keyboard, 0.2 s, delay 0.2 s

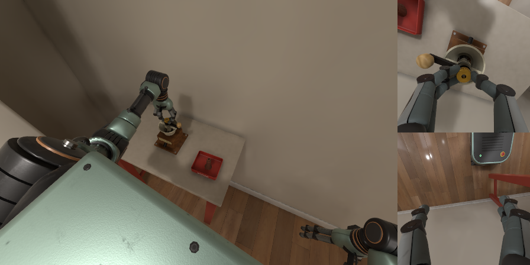R 430 679 29, 0 100 0, -85 0 52, 126, tips 0 -75 146, 12 74 147, -12 74 147. L -163 654 557, 0 100 0, -99 0 11, 17, tips 0 19 145, 12 -14 146, -12 -15 146. Base. Head 32 54. Camera 848, 0 81 59, 100 0 0

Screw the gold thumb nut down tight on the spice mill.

L> f1 e24 x15
